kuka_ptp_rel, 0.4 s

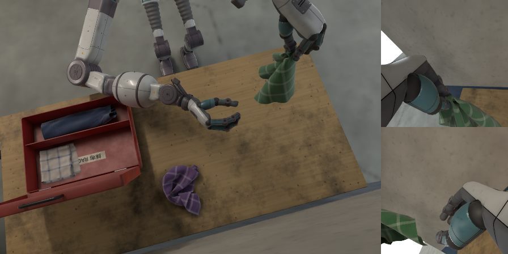R joints 95 39 -59 105 2 -16 156, 865 35 1067, 19 97 15, 98 -20 6, 26, tips 22 35 154, 30 81 155, 6 81 154. L joints 151 25 -68 73 49 -115 63, 858 174 1364, 17 13 -98, -80 -56 -22, 0, tips 21 -47 154, 30 -64 155, 5 -61 154. Torso joints 280. Base. Camera 1165 -187 2020, -29 6 -96, 30 95 -4

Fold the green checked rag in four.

R: PTP_REL {A1 -0.01, A2 -0.01, A3 0.00, A4 -0.05, A5 0.00, A6 0.04, A7 0.01}
R: GRIP(26.0)
L: PTP_REL {A1 -0.02, A2 -0.03, A3 -0.01, A4 -0.05, A5 -0.02, A6 0.03, A7 -0.02}
